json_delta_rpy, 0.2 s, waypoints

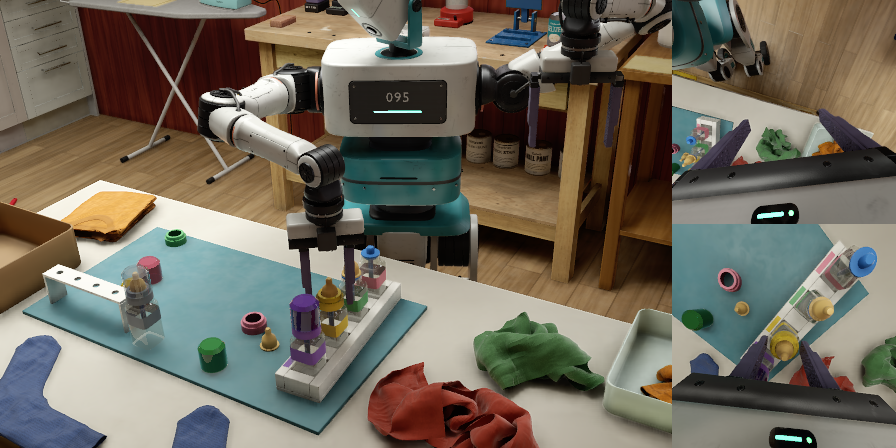R 550 -105 134, 0 0 -100, -20 98 0, 60. L 288 333 331, 0 0 -100, 0 100 0, 128. Base. Camera 1699 81 916, -87 -13 -48, -12 99 -5

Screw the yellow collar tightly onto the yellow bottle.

{"right": {"position": {"x": -0.4, "y": 0.0, "z": 0.2}, "rotation": {"roll": 0.0, "pitch": 0.0, "yaw": -0.3}, "grip": 0.37}, "left": {"position": {"x": -0.5, "y": -0.1, "z": 0.1}}, "base": {"forward": 0.2, "left": 0.0, "turn_left": 0.0}}
